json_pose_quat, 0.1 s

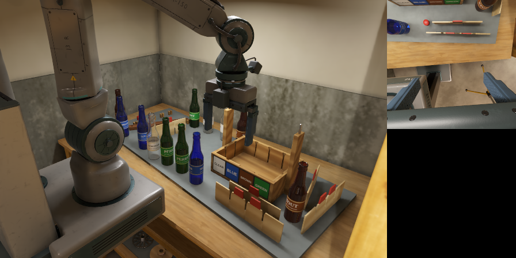R 262 -258 1172, 0 0 -100, -1 -100 0, 108. Base. Camera -243 -594 1477, 67 59 -44, 66 -75 0
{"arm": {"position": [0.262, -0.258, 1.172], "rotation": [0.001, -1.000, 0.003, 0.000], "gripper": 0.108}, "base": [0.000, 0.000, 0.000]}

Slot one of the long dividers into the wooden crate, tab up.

{"arm": {"position": [0.305, -0.291, 1.156], "rotation": [0.001, -1.000, 0.016, 0.000], "gripper": 0.070}}
